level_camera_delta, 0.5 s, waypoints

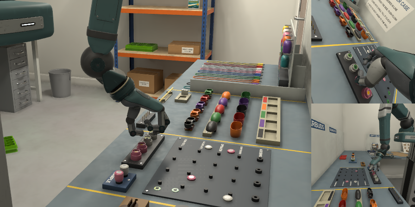R -15 385 879, 4 100 1, 98 -4 18, 12, tips 18 28 107, 17 66 108, 7 43 74. Camera 1227, 0 32 95, 100 -1 0

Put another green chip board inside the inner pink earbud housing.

R520509313500552500499t500500501i500500500m500500500
